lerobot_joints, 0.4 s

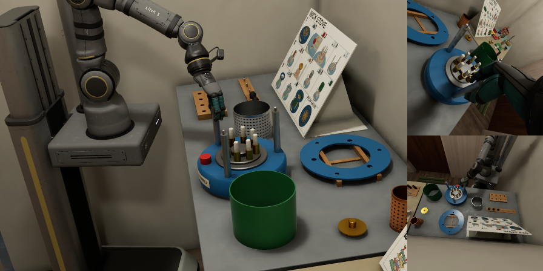R joints -6 -5 -15 126 -45 44 83, 411 -135 150, 0 0 -100, 46 -89 -1, 23, tips 12 22 105, 20 57 106, 5 57 105. Torso joints 486. Base. Camera 605 -1354 734, -17 87 -46, 99 13 -10
{"j1.pos": -6.0, "j2.pos": -4.9, "j3.pos": -14.9, "j4.pos": 126.1, "j5.pos": -45.4, "j6.pos": 44.4, "j7.pos": 82.5, "grip.pos": 29, "thumb_x.pos": 12.2, "thumb_y.pos": 21.5, "thumb_z.pos": 104.5, "index_x.pos": 20.0, "index_y.pos": 57.5, "index_z.pos": 105.7, "middle_x.pos": 5.1, "middle_y.pos": 56.9, "middle_z.pos": 105.3, "t1.pos": 486.4, "forward.pos": 0.0, "left.pos": 0.0, "turn_left.pos": 0.0}

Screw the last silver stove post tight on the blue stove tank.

{"j1.pos": -29.3, "j2.pos": -16.0, "j3.pos": -50.7, "j4.pos": 131.0, "j5.pos": -17.0, "j6.pos": 23.1, "j7.pos": 4.1, "grip.pos": 29, "thumb_x.pos": 12.3, "thumb_y.pos": 21.2, "thumb_z.pos": 104.6, "index_x.pos": 19.9, "index_y.pos": 57.6, "index_z.pos": 105.6, "middle_x.pos": 5.2, "middle_y.pos": 56.7, "middle_z.pos": 105.3, "t1.pos": 486.9, "forward.pos": -0.1, "left.pos": 0.1, "turn_left.pos": 0.0}
